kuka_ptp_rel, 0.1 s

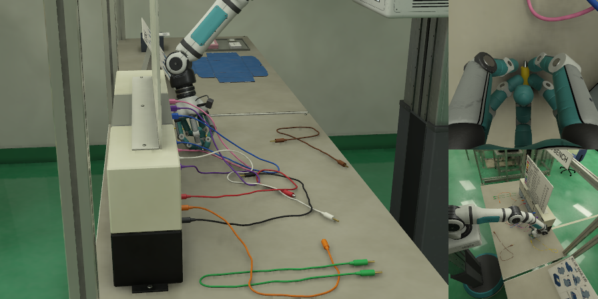R joints 2 95 44 19 55 3, 655 45 13, -20 27 -94, 92 -27 -27, 24, tips 0 -25 147, 24 -8 146, 10 9 144, 13 -17 93, -7 -3 141. Torso joints 970. Base. Camera 815 1959 716, -12 -93 -35, -99 12 0

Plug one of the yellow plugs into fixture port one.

PTP_REL {A1 0.00, A2 -0.42, A3 0.52, A4 0.02, A5 -0.10, A6 -0.04}
GRIP(8.6)
